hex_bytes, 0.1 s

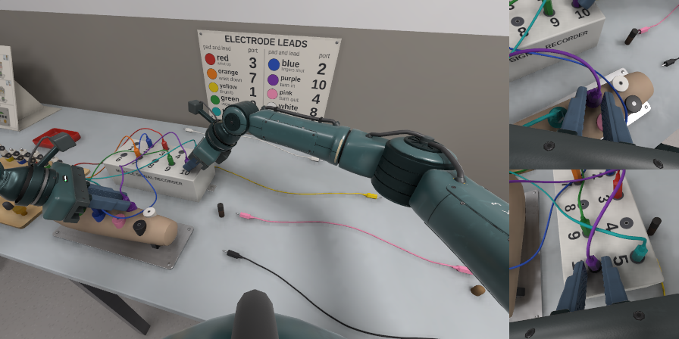R -163 382 450, -66 73 19, 27 0 96, 20. L -281 371 312, 56 73 38, 57 -1 -82, 20. Base. Head 0 42. Camera 485, 0 67 74, 100 0 0

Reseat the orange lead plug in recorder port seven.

8058007EF800800800BEC8028017F0800800800BFD800800800800800
